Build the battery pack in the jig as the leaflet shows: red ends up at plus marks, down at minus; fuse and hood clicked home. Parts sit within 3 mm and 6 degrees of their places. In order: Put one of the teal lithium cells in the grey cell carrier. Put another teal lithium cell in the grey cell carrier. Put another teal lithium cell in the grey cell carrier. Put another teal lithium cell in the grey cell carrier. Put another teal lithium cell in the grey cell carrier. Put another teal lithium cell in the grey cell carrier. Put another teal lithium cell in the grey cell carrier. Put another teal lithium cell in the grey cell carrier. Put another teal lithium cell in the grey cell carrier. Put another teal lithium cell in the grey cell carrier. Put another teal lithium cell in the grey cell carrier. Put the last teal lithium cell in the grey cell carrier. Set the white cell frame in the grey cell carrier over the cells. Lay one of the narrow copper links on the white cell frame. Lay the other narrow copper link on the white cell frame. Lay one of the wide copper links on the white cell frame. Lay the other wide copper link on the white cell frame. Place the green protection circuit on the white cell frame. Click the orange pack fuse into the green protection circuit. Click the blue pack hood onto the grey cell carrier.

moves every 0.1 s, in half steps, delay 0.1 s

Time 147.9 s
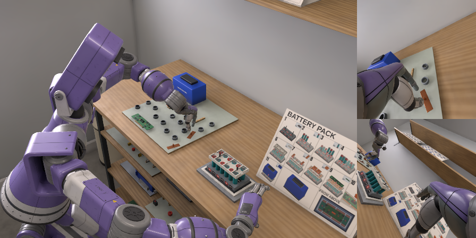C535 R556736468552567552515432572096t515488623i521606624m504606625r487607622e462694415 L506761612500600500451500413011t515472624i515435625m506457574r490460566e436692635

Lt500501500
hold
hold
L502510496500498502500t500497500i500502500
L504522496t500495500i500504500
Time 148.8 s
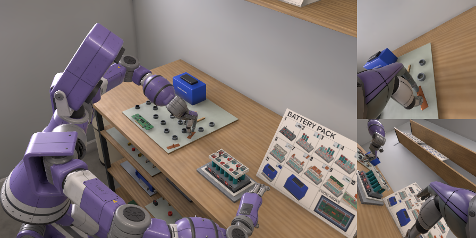C535 R556736468552567552515432572096t515488623i521606624m504606625r487607622e462695415 L506767612499600500452500412003t515466624i516441625m506457574r490460566e438695634

Lt500496500i501505500
Lt500496500i500505500
Lt500496500i500505500
Lt500499499i500502499
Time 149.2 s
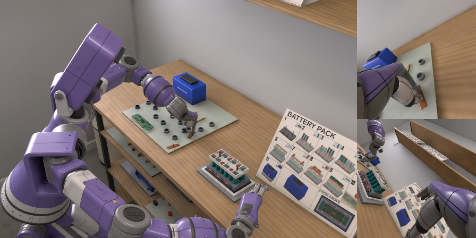C535 R556736468552567552515432572096t515488623i521606624m504606625r487607622e462695415 L506767612500600500452500412000t515463625i516445626m506457574r490460566e438695634

Lt500499499m500500499r500500499
hold
Lm500500498r500500498
hold
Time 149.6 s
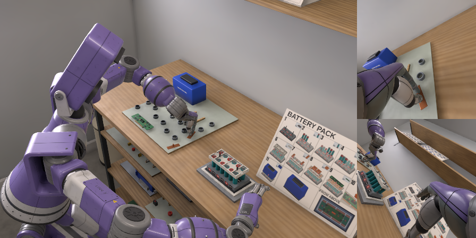C535 R556736468552567552515432572096t515488623i521606624m504606625r487607622e462695415 L506767612500600500452500412000t515464624i516445625m506457572r490460564e438695634

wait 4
L500496500
L500492500
L500486500
L500484500
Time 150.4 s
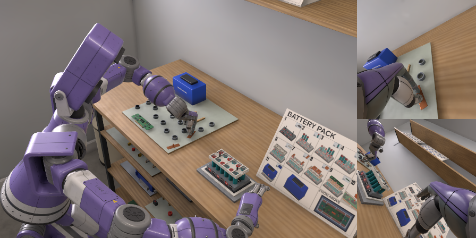C535 R556736468552567552515432572096t515488623i521606624m504606625r487607622e462695415 L506767612500600500452500412000t515464624i516445625m506457572r490460564e438695634

L500488500
hold
hold
hold
